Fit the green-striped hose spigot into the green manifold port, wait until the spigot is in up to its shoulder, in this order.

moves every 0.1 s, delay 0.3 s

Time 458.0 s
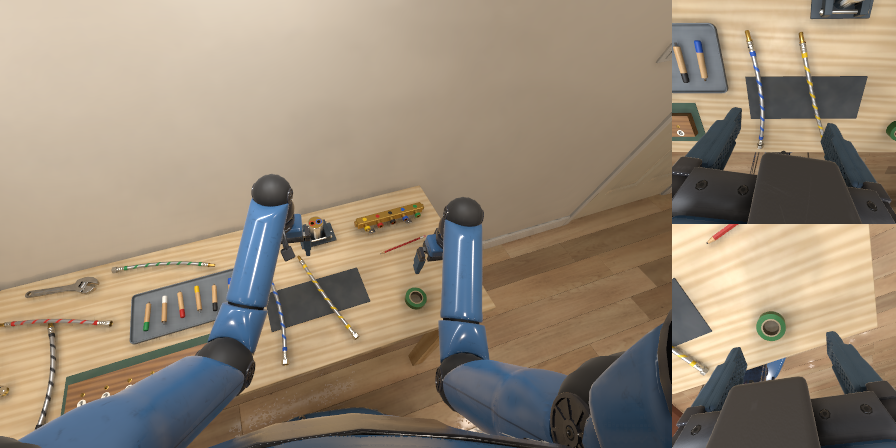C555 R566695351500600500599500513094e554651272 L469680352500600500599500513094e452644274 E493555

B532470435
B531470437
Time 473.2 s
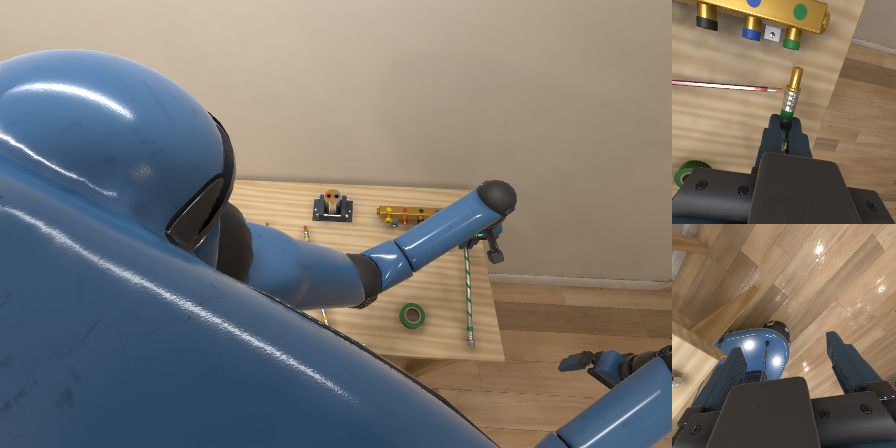C560 R634693262500600500575500434094e569650219 L583691343508600506600492498010e508640300 E542560

hold
hold
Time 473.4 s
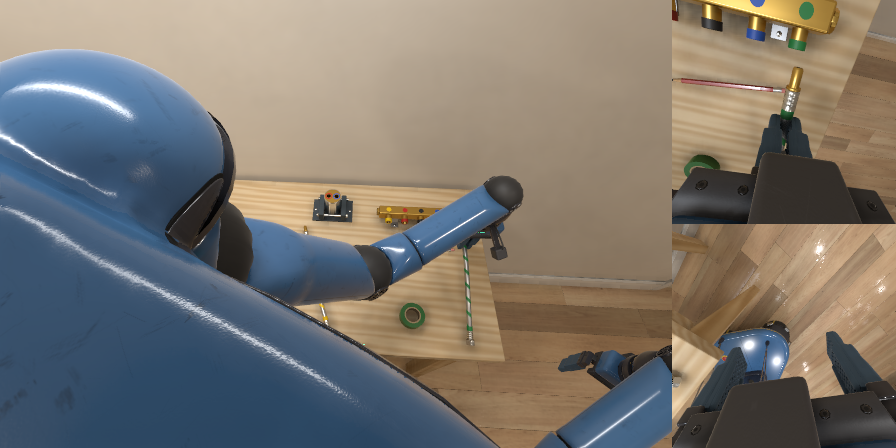C560 R634693262500600500575500434094e569650219 L583691344501600502600499498010e513637303 E542560

hold
hold
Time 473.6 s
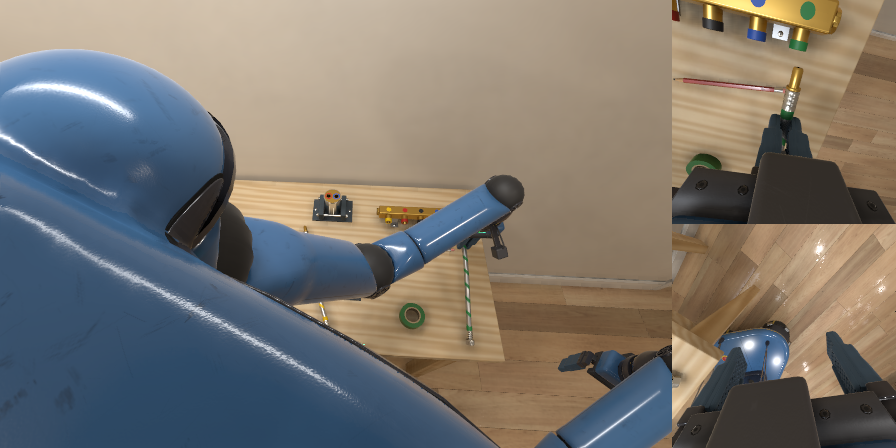C560 R634693262500600500575500434094e569650219 L583692344499600501600501498010e514636303 E542560

L500504500
L500508500
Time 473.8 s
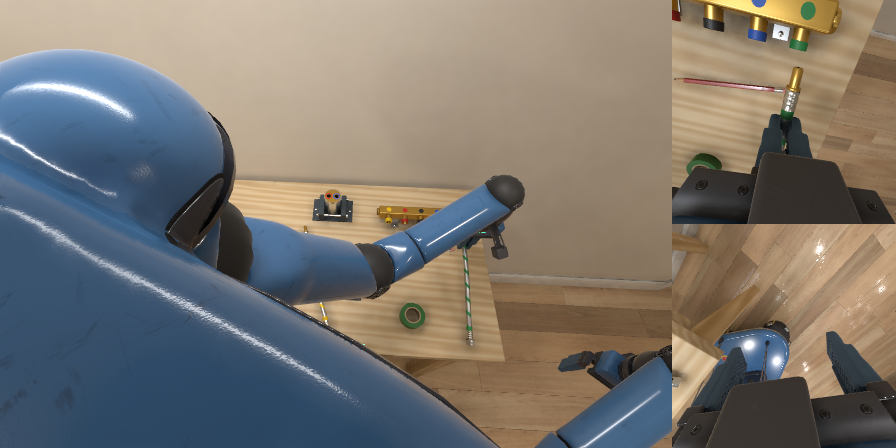C560 R634693262500600500575500434094e569650219 L583691344500600502600500498010e514636303 E542560

L500513499
L499516499
